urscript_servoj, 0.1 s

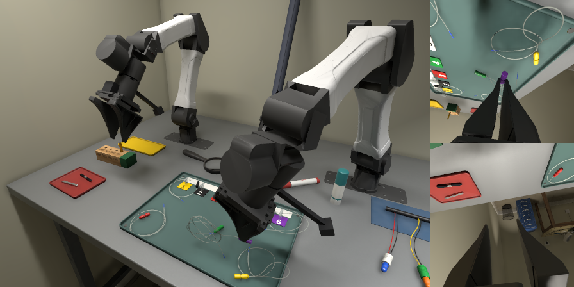R joints 1 -20 122 37 91 0, 367 -295 144, 66 0 -76, -1 100 -1, 41. L joints 23 26 87 52 65 -58, 436 100 57, 5 -48 -87, 99 10 -1, 7. Camera 751 217 422, -77 -44 -46, -49 87 -1
servoj([0.0258, -0.3547, 2.1330, 0.6489, 1.5872, 0.0054]) # right
rq_move(116) # right
servoj([0.3964, 0.4551, 1.5163, 0.9145, 1.1277, -1.0108]) # left
rq_move(232) # left

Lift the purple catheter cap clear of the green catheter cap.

servoj([0.1685, -0.2901, 2.1021, 0.6670, 1.6345, -0.0653]) # right
rq_move(193) # right
servoj([0.3201, 0.4124, 1.5892, 0.8582, 1.0327, -1.0213]) # left
rq_move(244) # left
